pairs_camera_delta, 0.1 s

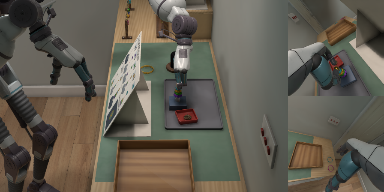R -217 -29 1348, 2 83 56, 85 28 -44, 119, tips 21 -14 152, 30 130 154, 6 130 155. L 151 -47 1906, 1 82 57, 0 -57 82, 7, tips 24 -39 133, 26 -78 135, 8 -54 93. Base. Camera 1150, -2 -83 -56

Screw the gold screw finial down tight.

R: position x=+0 y=+1 z=+0 rotation rx=+0.0 ry=+0.0 rz=+0.1 thumb thumb_x=+0 thumb_y=+0 thumb_z=+0 | L: position x=+0 y=+0 z=+1 rotation rx=-1.3 ry=-12.1 rz=-8.9 thumb thumb_x=+0 thumb_y=+0 thumb_z=+0 index index_x=+0 index_y=+0 index_z=+0 middle middle_x=+0 middle_y=+0 middle_z=+0 | base forward=+0 left=+0 turn_left=+0.0
